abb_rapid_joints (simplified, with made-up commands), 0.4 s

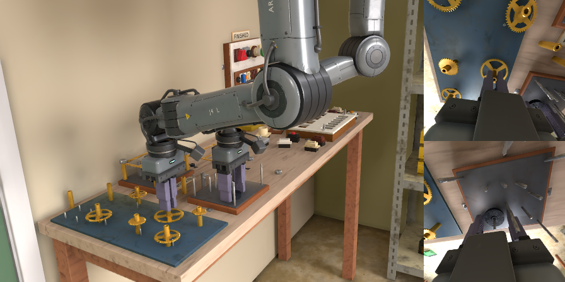R joints -5 2 -51 84 15 -80 36, 260 30 23, 0 0 -100, 1 -100 0, 54. L joints -11 2 -13 93 0 -81 13, 346 174 33, 0 0 -100, 0 -100 0, 10. Torso joints 652. Base. Camera -260 836 455, 55 -78 -30, -82 -56 -6
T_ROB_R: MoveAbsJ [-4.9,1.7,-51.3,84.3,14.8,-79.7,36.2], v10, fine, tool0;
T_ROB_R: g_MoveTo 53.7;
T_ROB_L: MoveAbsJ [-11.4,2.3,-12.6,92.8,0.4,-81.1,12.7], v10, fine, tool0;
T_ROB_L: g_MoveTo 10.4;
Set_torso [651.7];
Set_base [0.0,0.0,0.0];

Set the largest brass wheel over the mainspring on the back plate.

T_ROB_R: MoveAbsJ [-4.5,4.7,-52.9,94.0,16.2,-87.6,36.4], v150, fine, tool0;
T_ROB_L: MoveAbsJ [-12.7,2.8,-13.6,99.3,0.8,-86.2,13.2], v100, fine, tool0;
T_ROB_L: g_MoveTo 0.0;
